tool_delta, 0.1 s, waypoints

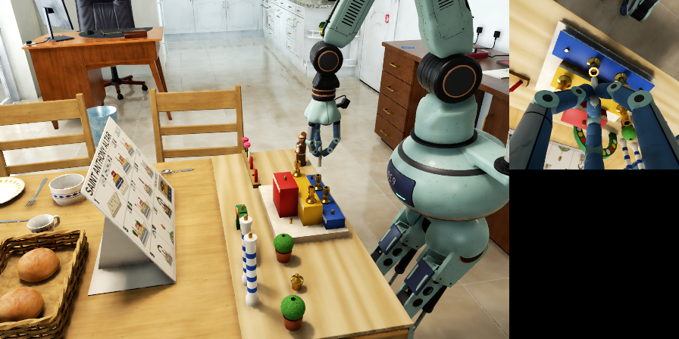R 169 481 1006, 0 100 0, 16 0 -99, 5, tips 0 -10 146, 9 5 146, -10 5 146. Base. Camera 663, -1 47 88, 100 2 0

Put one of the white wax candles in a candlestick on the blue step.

R500499503500500500495t500507497i490495494m510495494 B500501500
